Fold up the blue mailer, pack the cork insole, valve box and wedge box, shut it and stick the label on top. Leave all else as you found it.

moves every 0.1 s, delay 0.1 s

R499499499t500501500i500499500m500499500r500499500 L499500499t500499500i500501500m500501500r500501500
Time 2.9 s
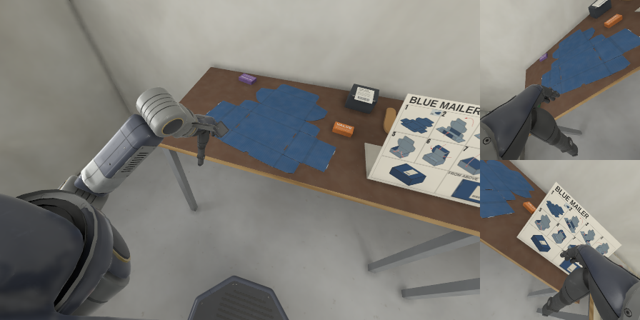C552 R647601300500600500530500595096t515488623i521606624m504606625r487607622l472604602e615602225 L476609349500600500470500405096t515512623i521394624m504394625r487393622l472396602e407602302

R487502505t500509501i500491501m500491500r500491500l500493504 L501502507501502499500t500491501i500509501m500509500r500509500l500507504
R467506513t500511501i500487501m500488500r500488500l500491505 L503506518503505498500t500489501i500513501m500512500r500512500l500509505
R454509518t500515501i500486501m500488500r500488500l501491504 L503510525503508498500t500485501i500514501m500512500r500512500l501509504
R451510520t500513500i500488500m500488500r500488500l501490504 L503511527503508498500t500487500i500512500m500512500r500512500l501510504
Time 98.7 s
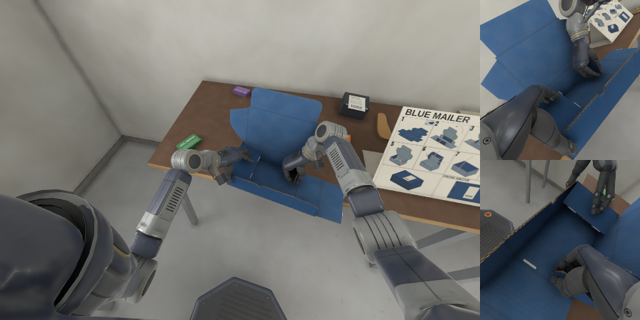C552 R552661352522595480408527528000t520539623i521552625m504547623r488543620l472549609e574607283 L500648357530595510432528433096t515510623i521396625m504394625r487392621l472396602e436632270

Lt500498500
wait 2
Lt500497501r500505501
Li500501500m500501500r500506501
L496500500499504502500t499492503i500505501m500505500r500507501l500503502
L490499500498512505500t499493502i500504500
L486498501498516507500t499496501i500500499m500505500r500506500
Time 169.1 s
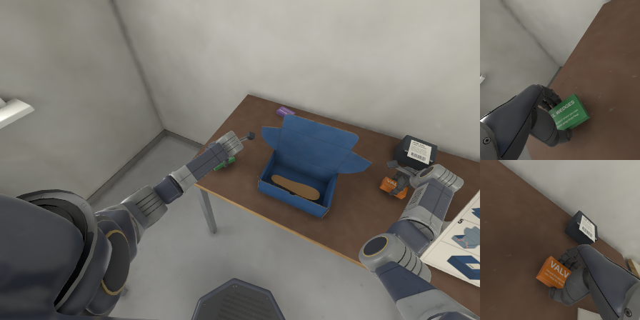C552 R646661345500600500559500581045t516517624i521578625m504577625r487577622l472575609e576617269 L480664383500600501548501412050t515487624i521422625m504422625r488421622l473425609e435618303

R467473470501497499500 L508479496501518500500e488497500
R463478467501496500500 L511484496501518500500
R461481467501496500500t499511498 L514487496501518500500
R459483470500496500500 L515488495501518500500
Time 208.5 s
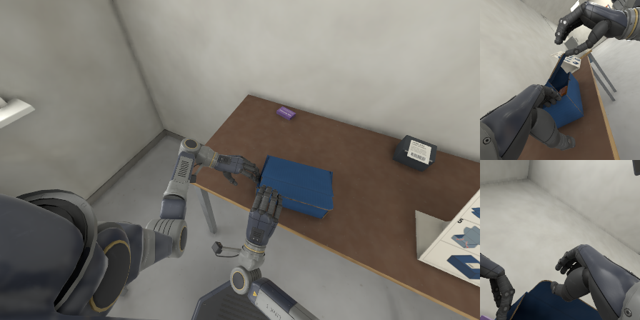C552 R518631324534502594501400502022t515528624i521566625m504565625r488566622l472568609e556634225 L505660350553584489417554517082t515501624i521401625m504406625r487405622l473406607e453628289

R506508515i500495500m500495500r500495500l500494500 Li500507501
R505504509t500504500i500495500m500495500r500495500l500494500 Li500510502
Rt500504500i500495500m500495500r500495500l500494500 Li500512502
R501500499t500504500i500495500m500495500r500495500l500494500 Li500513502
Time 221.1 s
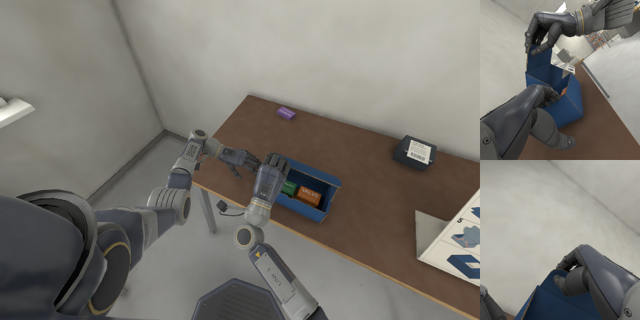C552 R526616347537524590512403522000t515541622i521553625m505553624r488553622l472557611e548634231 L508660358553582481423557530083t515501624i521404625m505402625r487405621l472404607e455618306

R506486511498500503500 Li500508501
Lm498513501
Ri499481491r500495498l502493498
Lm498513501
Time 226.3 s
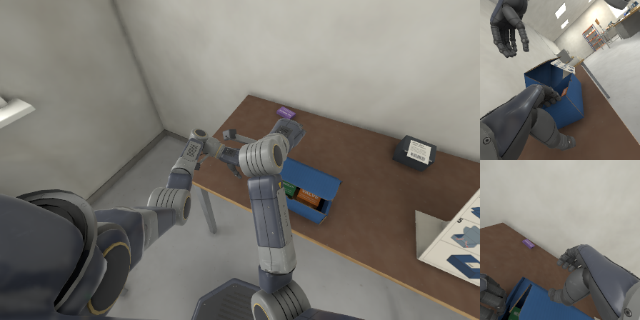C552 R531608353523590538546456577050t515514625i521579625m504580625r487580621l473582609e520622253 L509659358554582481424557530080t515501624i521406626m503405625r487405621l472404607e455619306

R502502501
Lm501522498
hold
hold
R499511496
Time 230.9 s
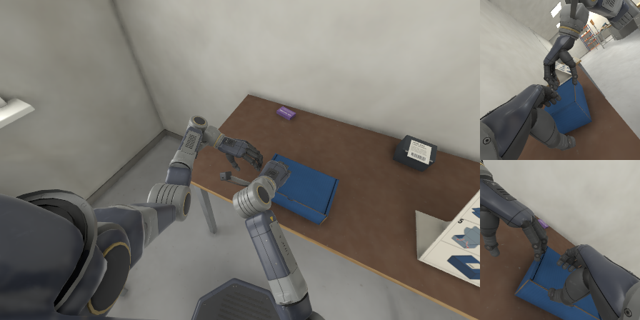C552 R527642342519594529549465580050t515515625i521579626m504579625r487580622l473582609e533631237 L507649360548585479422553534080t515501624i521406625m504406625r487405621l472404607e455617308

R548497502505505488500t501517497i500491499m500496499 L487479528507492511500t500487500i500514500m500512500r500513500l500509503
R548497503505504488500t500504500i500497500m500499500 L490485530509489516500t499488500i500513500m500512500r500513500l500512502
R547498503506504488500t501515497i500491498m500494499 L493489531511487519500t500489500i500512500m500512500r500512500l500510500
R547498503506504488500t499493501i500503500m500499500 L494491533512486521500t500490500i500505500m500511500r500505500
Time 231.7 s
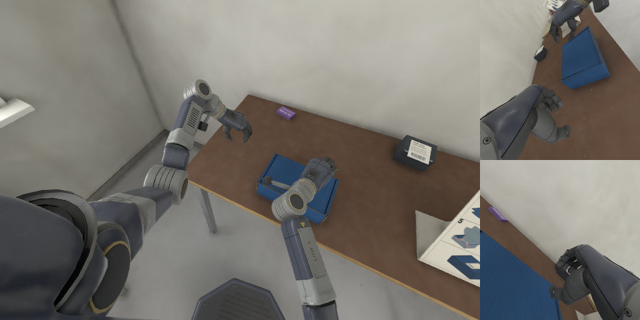C552 R572639346557573538539435565041t515519624i521575625m504575625r487576622l473578609e545634232 L497639389502599515400501510039t515480624i521427625m504427626r487426621l473424609e453608316

R547498502505504488500t500499500 Lt500498500i500501500m500501500
R543498503505504489500 L500500498501500500500t500492499i500505499m500502499
R526500501503503493500 Lt500502500i500499500m500499500
R509500499
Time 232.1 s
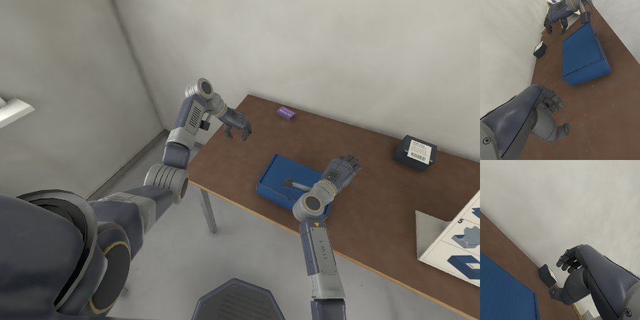C552 R589639347569561538532426559042t515519624i521575625m504576626r487576622l473578609e546634233 L497639389502599516400500509030t515475624i521430625m504429625r487427621l473425609e453609316

hold
hold
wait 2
B502499499
B508493497
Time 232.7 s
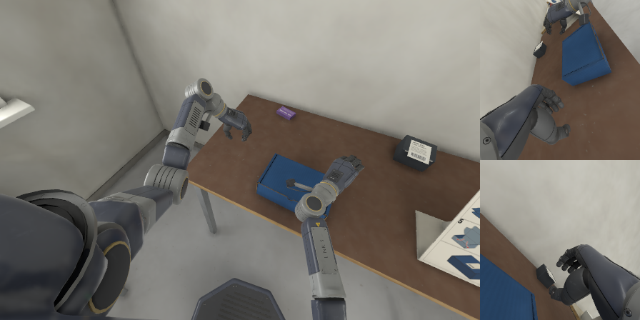C552 R590639347570561538532426559042t515519624i521575625m504576626r487576622l473578609e546634233 L497639389502599516400500509035t515478624i521428625m504428625r487427621l473425609e453609316

B516484494
R503501501 B525474490
B533467486
B539462484
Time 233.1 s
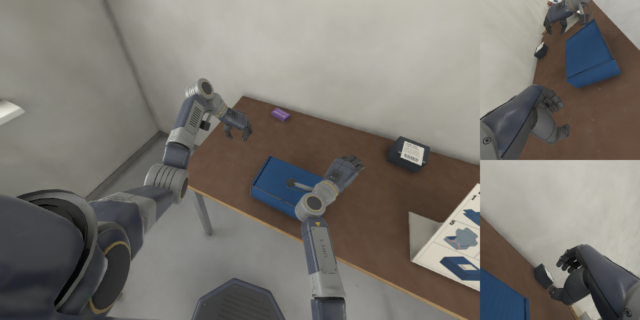C552 R591638348570560538532426559042t515518624i521575625m504576626r487576622l473578609e548634234 L498639389502599516400501509035t515478624i521428625m504428625r487427621l473425609e456608317

B542458483
B544456482
B545455482
B543457482
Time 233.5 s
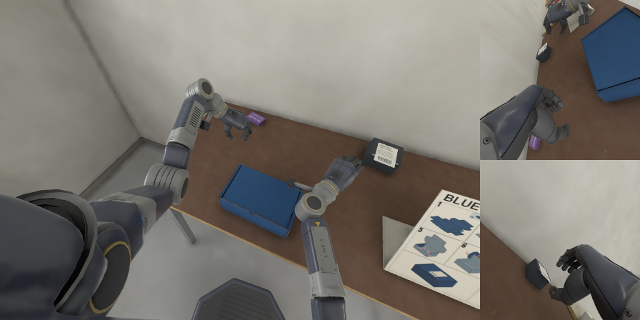C552 R590639347570561538532426559042t515518624i521575625m504576626r487576622l473578609e549634234 L497639389502599516400500509035t515478624i521428625m504428625r487427621l473425609e457609318

B540460483
B535465485
B529471488
B522479491
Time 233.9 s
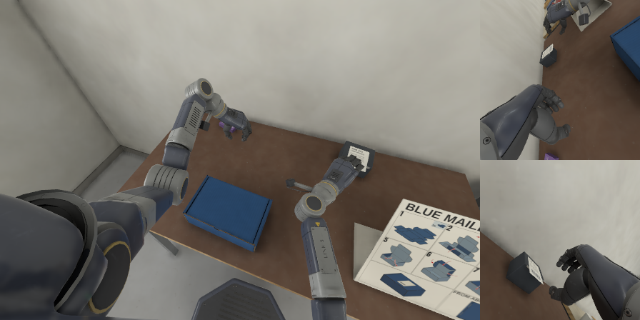C552 R589639347569561538532426559042t515518624i521575625m504576626r487576622l473578609e546634232 L496639388501599516400500509035t515478624i521428625m504428625r487427621l473425609e454609316

B513487495
hold
hold
L497498498
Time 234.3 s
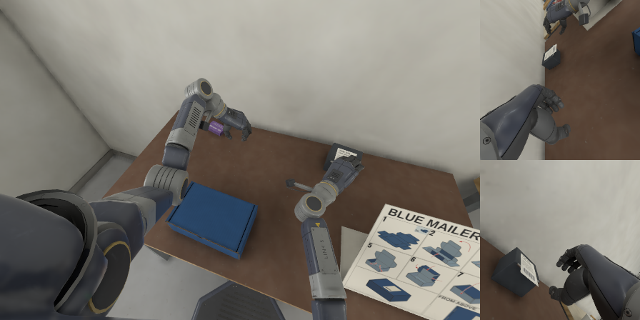C552 R589639347569561538532426559042t515518624i521575625m504576626r487576622l473578609e545634232 L496639388501599516400500509035t515478624i521428625m504428625r487427621l473425609e452609315

hold
hold
hold
hold
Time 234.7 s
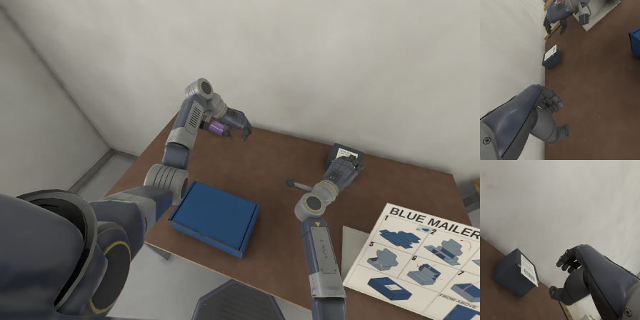C552 R590639348570561538532426559042t515518624i521575625m504576626r487576622l473578609e546634233 L497639389502599516400500509035t515478624i521428625m504428625r487427621l473425609e453608316

hold
hold
hold
R506517506506500497500t500505500i500495500m500495500r500495500l499495500
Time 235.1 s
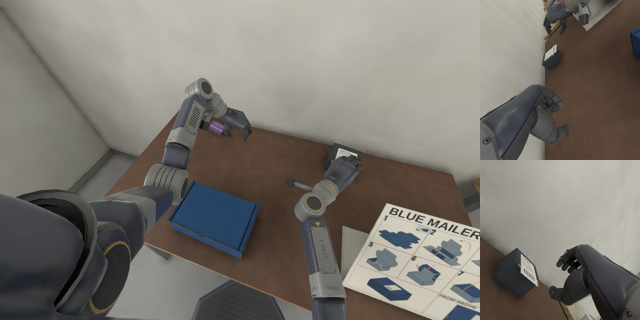C552 R590638347570561538532426559042t515518624i521575625m504576626r487576622l473578609e546634233 L497639389502599516400500509035t515478624i521428625m504428625r487427621l473425609e453609316

R512535513512500493500
R513538517514500493500i500495500m500494500r500495500l500495500
R512531519514499494500t500504500i500495500m500494500r500495500l500495500
R511519522511499495500i500495500m500494500r500495500l500495500
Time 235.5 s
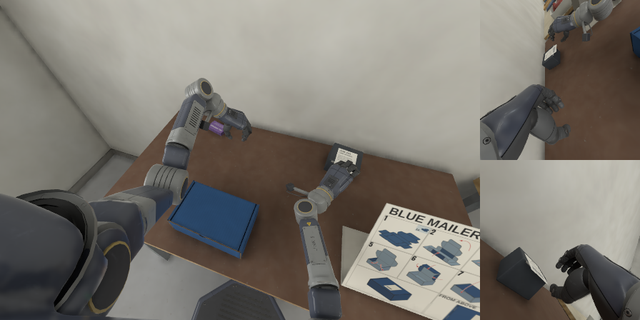C552 R595651354575547547525415546032t515523624i521570625m504570626r487571622l472573609e544633242 L497639389502599516400500509035t515478624i521428625m504428625r487427621l473425609e453608316

R511509522506499497500t500503500i500495500m500494500r500495500l500495500
R507503514503499498500t500504500i500495500m500494500r500495500l500495500
R503501504t500504500i500495500m500494500r500495500l500495500
Rt500504500i500495500m500494500r500495500l500495500
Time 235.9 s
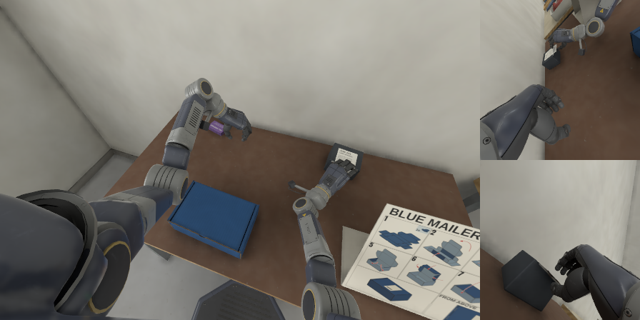C552 R599655362576539551520410538021t515527624i521564625m504562626r487565622l472567609e546630252 L497639389502599516400500509035t515478624i521428625m504428625r487427621l473425609e453609315

Rt500504500i500495500m500494500r500495500l500495500
Rt500504500i500495500m500494500r500495500l500495500
Rt500504500i500495500m500494500r500495500l500495500
Rt500505500i500495500m500494500r500495500l500495500
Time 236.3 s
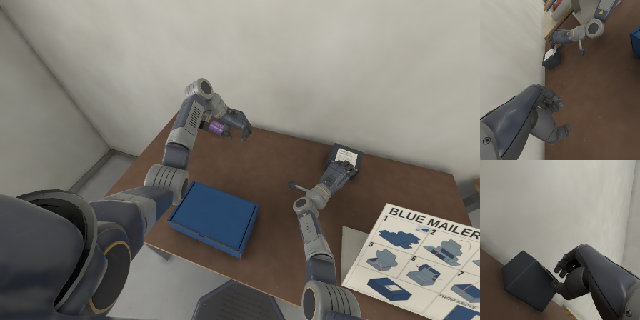C552 R599655362576539552521410538011t515531624i521559626m504556626r487559622l472561609e546630252 L497639389502599516400500509035t515478624i521428625m504428625r487427621l473425609e453609316

Rt500505500i500494500r500495500l500495500
Rt500505500i500495500r500495500l500495500
Rt500505500
Rt500501499m500498499r500495500l500495500
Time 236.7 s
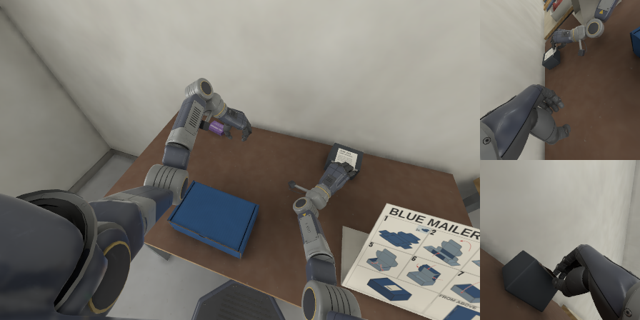C552 R599655362576539552521410538000t515536625i521553626m504550626r487552622l472554609e546630252 L497639389502599516400500509035t515478624i521428625m504428625r487427621l473425609e453609316

Rt501509497i499494497m500496498r500495500l500495500
Rt501516493i499490495m501494497
R499498497t502521492i499488495m501494497
R495491489
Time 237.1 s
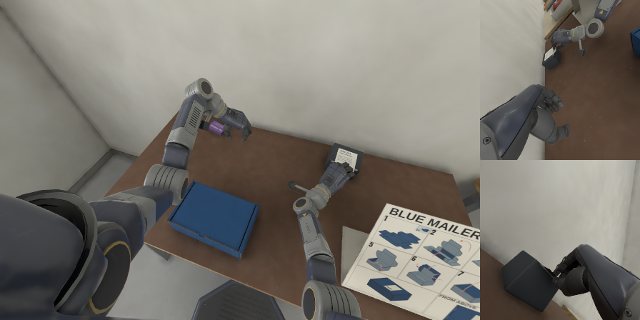C552 R599655362576539552521410538000t516539624i521552625m504549625r487547622l472549609e546630252 L497639389502599516400500509035t515478624i521428625m504428625r487427621l473425609e453609316

R490483481
R485472475499500501500t501516493i498487494m500493496
R484463477498500502500
R482460483497500502500
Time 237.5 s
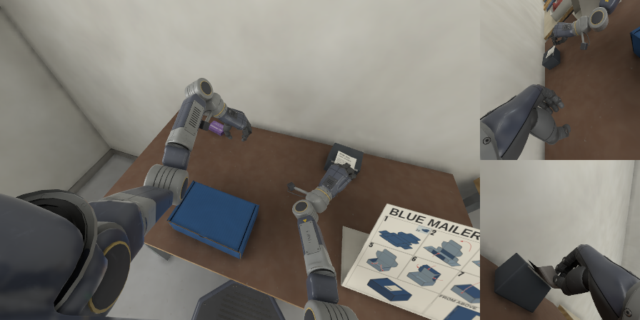C552 R594646354576541551522411539000t516541623i521551625m503550626r487547622l472549609e546633238 L497639389502599516400500509035t515478624i521428625m504428625r487427621l473425609e453609316

R478463490496499502500
R469472499497498501500
R461482507498497500500
R455489512500496500500e486497511
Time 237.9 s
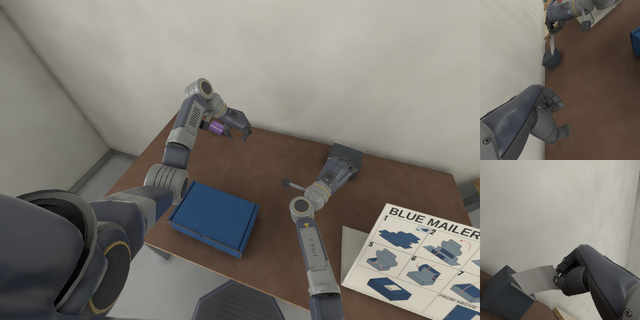C552 R582633352573545551523413544000t516540623i520551625m503549625r487547622l472549609e545634235 L497639389502599516400500509035t515478624i521428625m504428625r487427621l473425609e453608316

R453492513500495500500
R451494514500495500500
R452494514500495500500
R452494514500495500500
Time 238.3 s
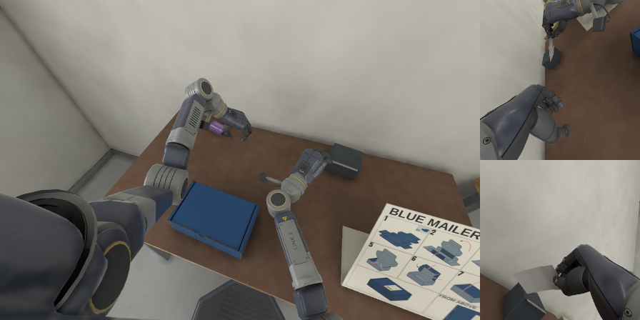C552 R564630357570545555520413546000t516540623i520551625m503549625r487547622l472549609e541633239 L497639389502599516400500509035t515478624i521428625m504428625r487427621l473425609e453608316

R452494514500495500500
R452493514500495500500
R453493514500495500500t500516493i500488495e478489518
R452493514500494500500e477487518
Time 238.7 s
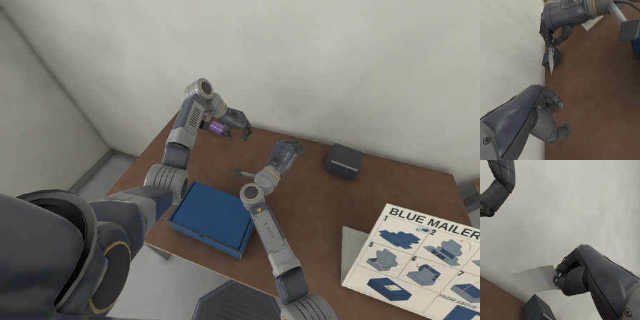C552 R539627365565545561516413547000t516540623i520551625m503549625r487547622l472549609e531628248 L497639389502599516400500509035t515478624i521428625m504428625r487427621l473425609e453609316

R456494513500495500500e480487518
R473496508e488491512
Re496497504
R501499499501499501500
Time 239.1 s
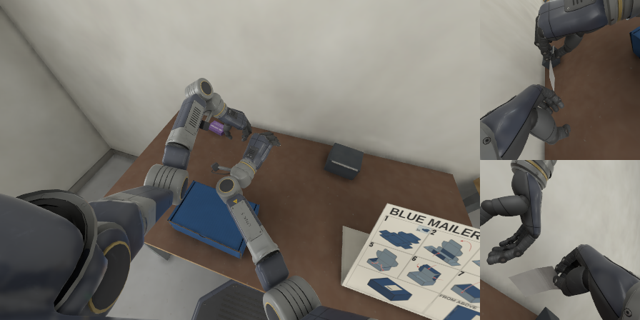C552 R524625370562545564513413548000t516540623i522550625m503549625r487547622l472549609e525624253 L497639389502599516400500509035t515478624i521428625m504428625r487427621l473425609e454608316

hold
R501499498500500500500
hold
Rm502492496
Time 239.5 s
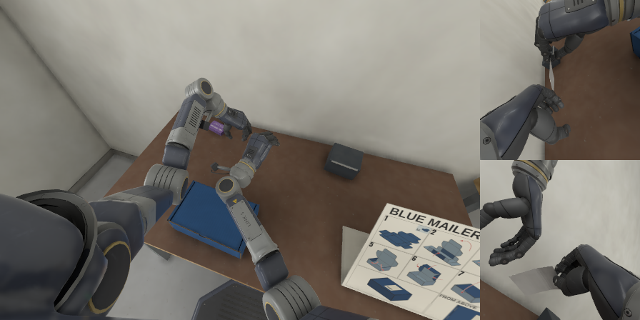C552 R524625370562545565513413548000t516540623i522550625m503549625r487547622l472549609e525624253 L497639389502599516400500509035t515478624i521428625m504428625r487427621l473425609e453608316

hold
hold
R502499499
R503499499
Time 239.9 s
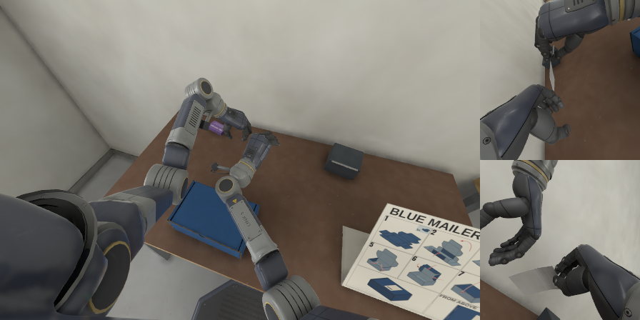C552 R524625370562545565513413548000t516540623i523550625m504549626r487547622l472549609e525624253 L497639389502599516400500509035t515478624i521428625m504428625r487427621l473425609e453608316

hold
hold
hold
B498501499
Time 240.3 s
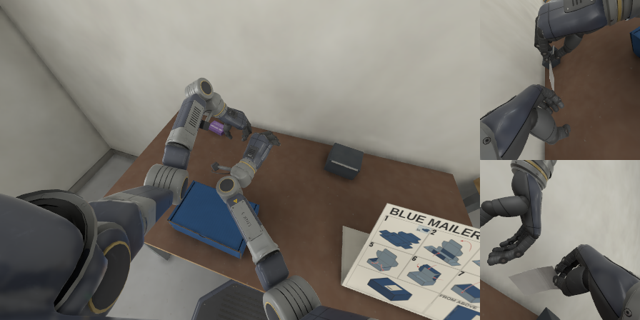C552 R525625370562545565513413548000t516540623i523550625m504549626r487547622l472549609e525625253 L497639389502599516400500509035t515478624i521428625m504428625r487427621l473425609e453608316

B491505498
R500499498 B481510496
B471515493
B463520491
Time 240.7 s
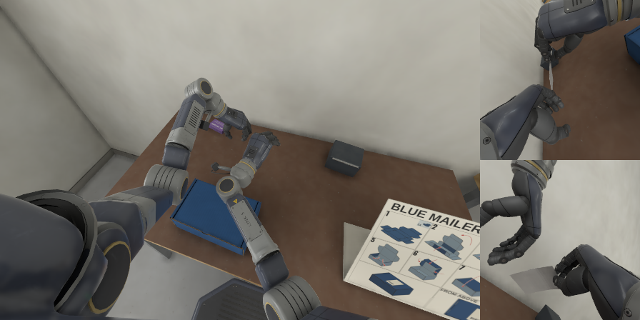C552 R524625369561545564513413548000t516540623i523550625m504549626r487547622l472549609e524625251 L496639388501599516400500509035t515478624i521428625m504428625r487427621l473425609e452609314

B456524489
B450527488
B446530486
B443531486
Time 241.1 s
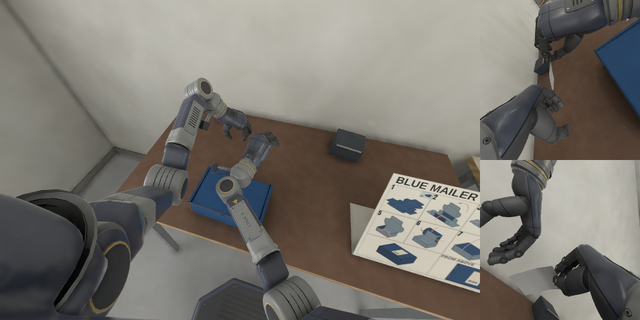C552 R524625370562545565513413548000t516540623i523550625m504549626r487547622l472549609e527625255 L497639388502599516400500509035t515478624i521428625m504428625r487427621l473425609e455609317

B443531486
B444531486
B446530486
B450527488
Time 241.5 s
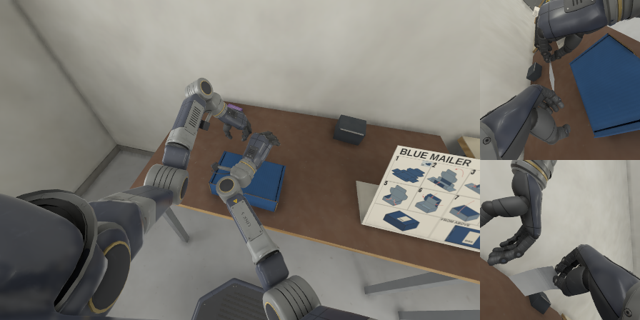C552 R525625370562545565513413548000t516540623i523550625m504549626r487547622l472549609e526625253 L497639389502599516400500509035t515478624i521428625m504428625r487427621l473425609e453608316

B457523490
B464519491
Rt499516494m500491495 B472515493
B482510495
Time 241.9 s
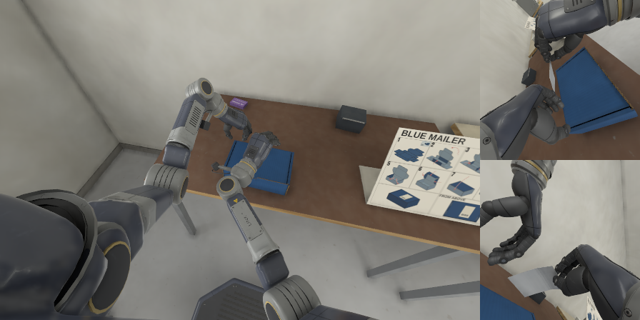C552 R525625371562545565513413548000t516540623i523550625m504549626r487547622l472549609e527625255 L498639389502599516400500509035t515478624i521428625m504428625r487427621l473425609e455608318

B492505498
hold
hold
Rt499513495i497491496m502495497
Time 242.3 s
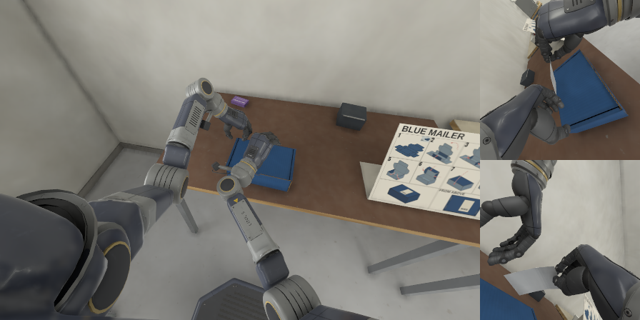C552 R525625370562545564513413548000t516540624i522550625m503547624r487547622l472549609e525624253 L497639389502599516400500509035t515478624i521428625m504428625r487427621l473425609e453608316

Rt499510496i498492496m502496497
Rm502496498
Ri499492497m501497499
Rt498511496
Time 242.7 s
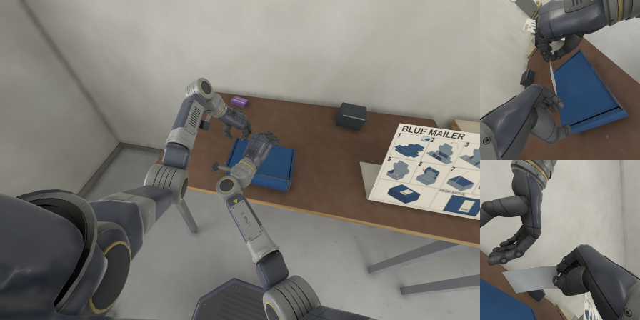C552 R525625370562545565513413548000t516539623i522550625m504547624r487547622l472549609e526625253 L497639389502599516400500509035t515478624i521428625m504428625r487427621l473425609e453609316

hold
hold
hold
R501499497 L501499497
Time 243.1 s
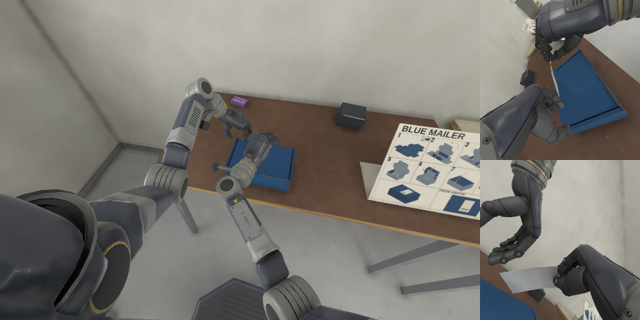C552 R525625370562545564513413548000t515539623i520550625m505547624r487547622l472549609e525624253 L497639389502599516400500509035t515478624i521428625m504428625r487427621l473425609e453608316

R502499495 L502499495 B502502500
R504499493 L504499493 B504505500
R505500493 L505500493 B506507500
R506501492 L506501491 B507508500
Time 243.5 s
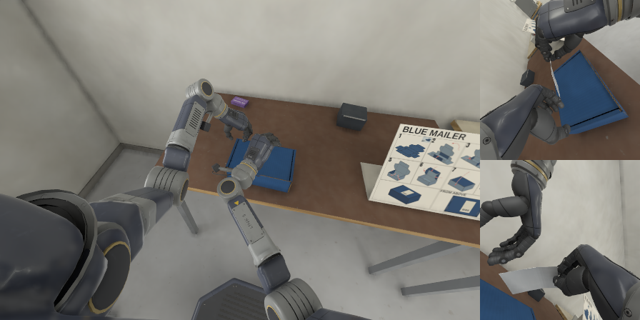C552 R526624369562545565513413548000t515539623i520550625m505547624r487547622l472549609e526625252 L498639387502599516400500509035t515478624i521428625m504428625r487427621l473425609e453609315

R507500489 L507499489 B508510500
R508499487 L508499487 B508511500
R508498486 L508499486 B509511500
R508499486 L508499486 B509511500
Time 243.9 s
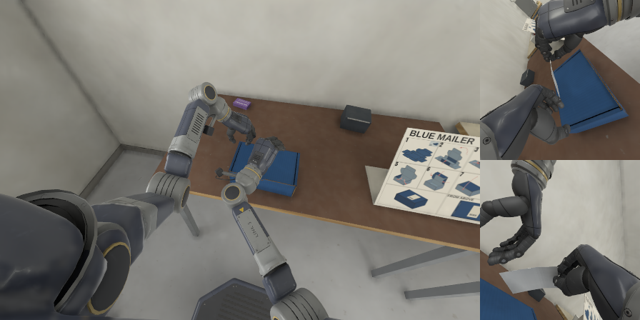C552 R529625363561545565513413548000t515539623i520550625m505547624r487547622l472549609e530629246 L501639382502599516400500509035t515478624i521428625m504428625r487427621l473425609e454613311

R509500487 L509499487 B509511500
R509500488 L509500488 B509510500
R507499489 L507499489 B508509500
R506499490 L506499490 B507508500
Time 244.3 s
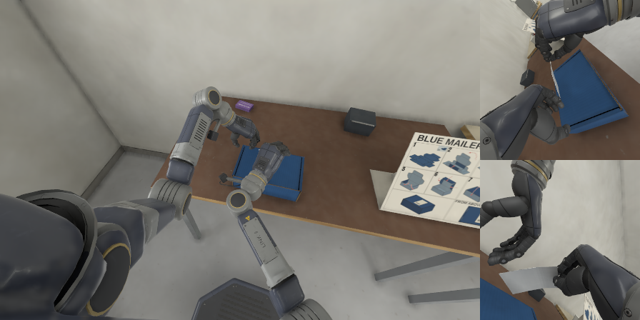C552 R532625358561545565513413548000t515539623i520550625m505547624r487547622l472549609e534631241 L505639377502599516400500509035t515478624i521428625m504428625r487427621l473425609e455616308

R505499492 L505499492 B505507500
R504499494 L503499494 B503505500
R502499496 L502499496 B502502500
hold
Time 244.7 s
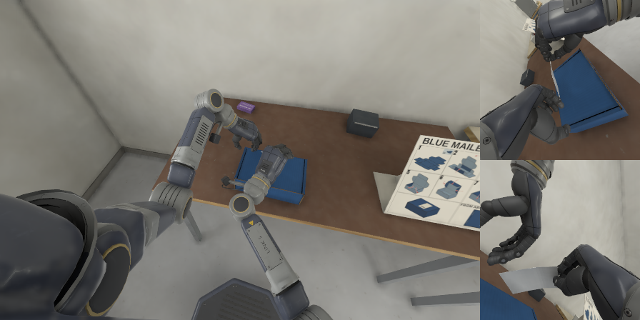C552 R534625356562545565513413548000t515539623i520550625m505547624r487547622l472549609e536631240 L506639375502599516400500509035t515478624i521428625m504428625r487427621l473425609e456617307

hold
hold
Ri500491497m500498499
hold
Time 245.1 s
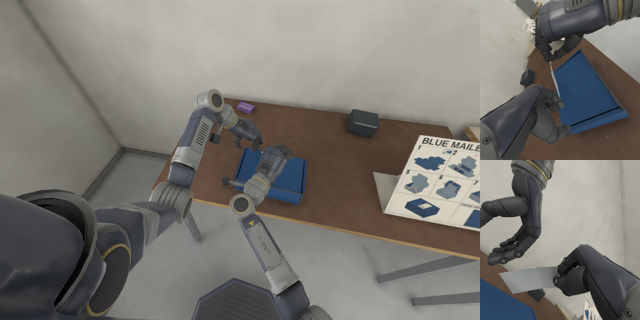C552 R534625356562545565513413548000t515539623i520550625m505547625r487547622l472549609e535632240 L506639375502599516400500509035t515478624i521428625m504428625r487427621l473425609e455617307

hold
hold
Rt499513496m500496499
hold
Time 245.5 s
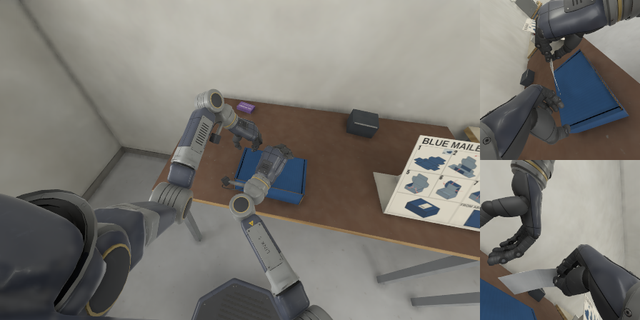C552 R534625356562545565513413548000t515539624i521549625m504547625r487547622l472549609e536631240 L506639375502599516400500509035t515478624i521428625m504428625r487427621l473425609e455617307

hold
R500501501498504495500 L511504507498510501500
R499502504497508489500 L521507514496517501500
R499503506496509487500 L516504510498512500500
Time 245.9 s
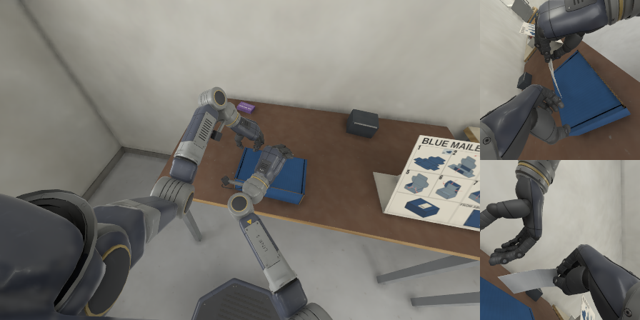C552 R534625357569541560509414550000t515539624i521549625m504547626r487547622l472549609e533630243 L511641378503599512402500522036t515478624i521428625m504428625r487427621l473425609e458611314

R499504505496509487500 L506501502500505500500
R498502503496509488500 L500499498500501500500
R498501503496508489500
R499501502498504493500
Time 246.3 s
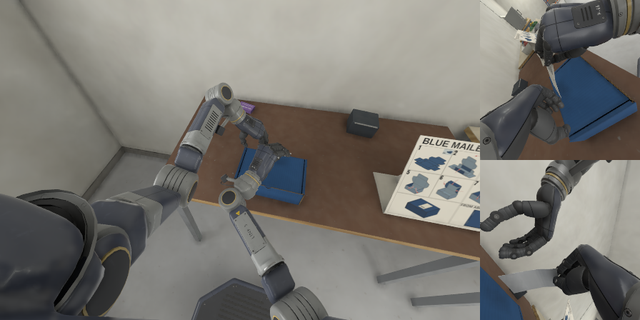C552 R534626359583531547500416555000t515539624i521549625m504547626r487547622l472549609e528627250 L512641379503599512404500526036t515478624i521428625m504428625r487427621l473425609e459609315

hold
R502500499500500500500
hold
hold
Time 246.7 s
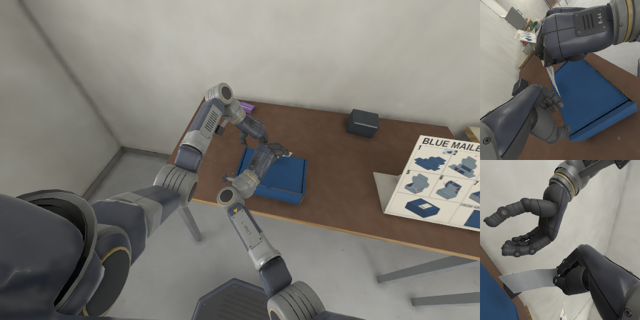C552 R534626359584529546499416555000t515539624i521549625m504547626r487547622l472549609e528626250 L512641379503599512403500526036t515478624i521428625m504428625r487427621l473425609e459609315

hold
R499503499502505502500
R498507500503510504500
R499508501502509503500t501514495i499491496m501495497
R499509499501506502500t501516494i499490496
